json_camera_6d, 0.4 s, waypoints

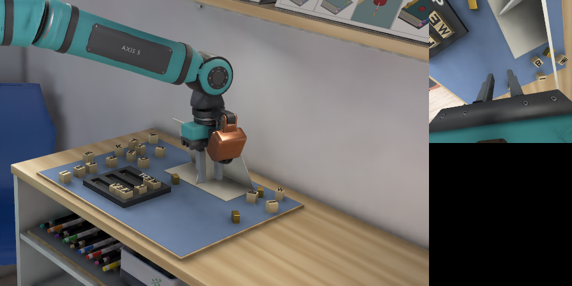R -9 69 1543, 2 95 31, 87 -17 46, 29. Camera 1490, 7 -93 -36
{"arm": {"position": [-0.009, 0.069, 1.543], "rotation": [-0.489, -0.261, 0.832, 0.872, -0.171, 0.459], "gripper": 0.029}}

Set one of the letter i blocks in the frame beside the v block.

{"arm": {"position": [0.119, 0.095, 1.547], "rotation": [-0.361, -0.360, 0.861, 0.930, -0.075, 0.359], "gripper": 0.029}}
